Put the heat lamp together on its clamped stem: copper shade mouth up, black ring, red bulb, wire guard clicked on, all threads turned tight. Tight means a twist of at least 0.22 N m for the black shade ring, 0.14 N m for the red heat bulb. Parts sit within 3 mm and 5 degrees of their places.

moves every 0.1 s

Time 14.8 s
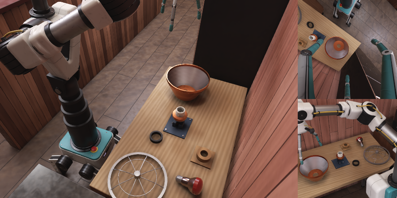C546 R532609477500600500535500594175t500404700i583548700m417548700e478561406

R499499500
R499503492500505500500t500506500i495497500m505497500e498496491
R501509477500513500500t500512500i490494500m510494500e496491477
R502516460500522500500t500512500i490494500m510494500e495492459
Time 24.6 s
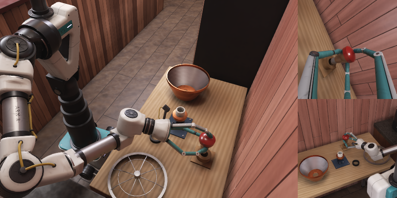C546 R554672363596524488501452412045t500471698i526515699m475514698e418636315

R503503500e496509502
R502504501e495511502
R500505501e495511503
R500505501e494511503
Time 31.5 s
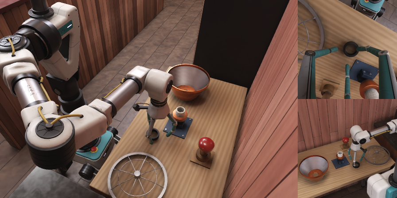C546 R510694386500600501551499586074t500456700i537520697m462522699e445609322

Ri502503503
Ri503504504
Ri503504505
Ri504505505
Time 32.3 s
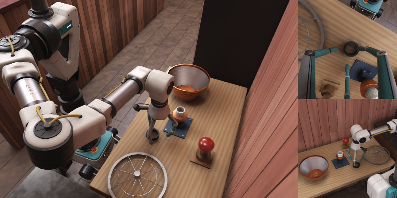C546 R510693386499600502552499586075t500456699i537521701m462522699e445608322

R498463502
R499453502498506499500i499499498
R499450501499512500500i497496497
R499444501500520500500
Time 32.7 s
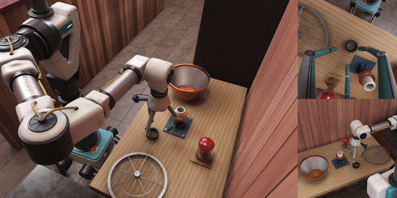C546 R510681386500600500556500583077t500456699i539524701m462522699e445602321

R498436502500526500500e496466501
R497429504500531500500
R494431506500534500500
R490459509500537501500
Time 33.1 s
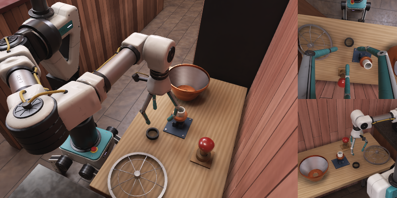C546 R509661386501600500579499562076t500456699i538522700m462522699e443591322

R487494512500538501500
R488531511500535501500e500510498
R492552508500531501500e501520497
R496560504500526500500
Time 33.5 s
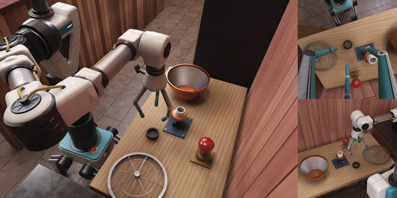C546 R506664389500600500596500527076t500456699i538522700m462522699e444591322

R498557502500521500500
R498549502500516500500
R498538502500512499500
R499524502500508499500
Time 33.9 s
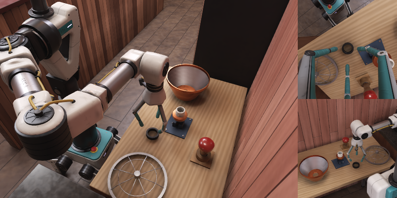C546 R506681389499600500600501507076t500456699i538522700m462522699e445599322

hold
hold
hold
hold
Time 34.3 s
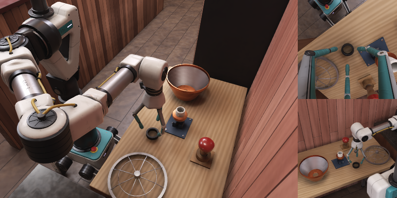C546 R505684389500600500600500503076t500456699i538522700m462522699e445601322

hold
R500508502
R500517502
R499526503
R499529503
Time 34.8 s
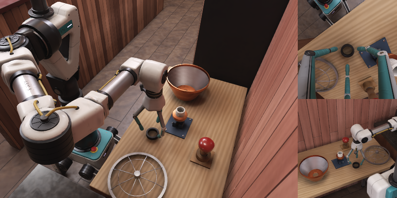C546 R506689390500600500600500503076t500456699i538522700m462522699e445603322

R499527502e502513501
R499522501
R499514501
hold
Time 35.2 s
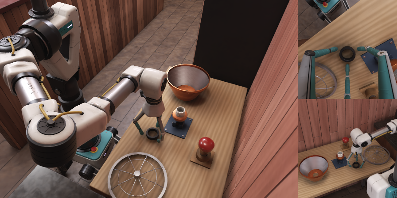C546 R505696390500600500600500503076t500456699i538522700m462522699e446607322

hold
hold
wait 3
Rt500506500i495497500m505497500
Rt500511500i490494500m509494500
